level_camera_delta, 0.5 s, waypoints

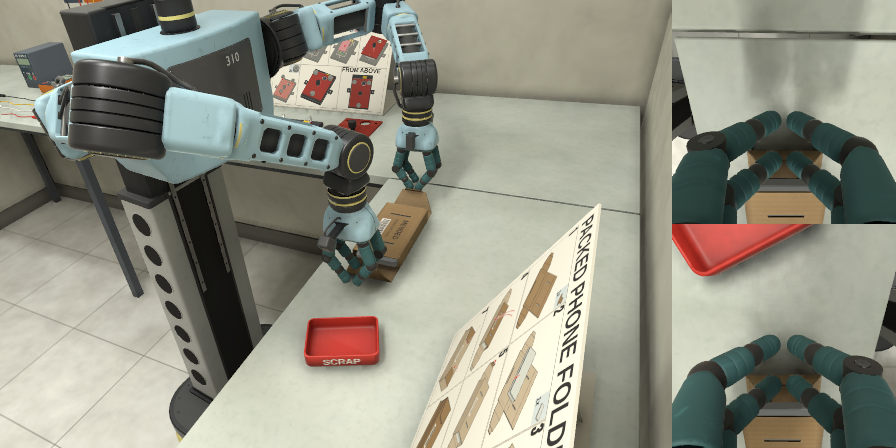R -17 524 649, 1 100 2, -90 0 44, 4, tips 19 -10 131, 19 10 131, -19 9 131, -19 -10 131. L 124 524 936, -1 100 -2, 90 0 -44, 3, tips 18 10 131, 19 -10 131, -19 -9 131, -19 10 131. Base. Camera 572, -5 55 83, 100 10 0

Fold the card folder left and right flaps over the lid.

R510515519503500499499i500500501m500502500r500499501 L491515481497500501501t500500500i500500500m500498500r500500501 B500500500
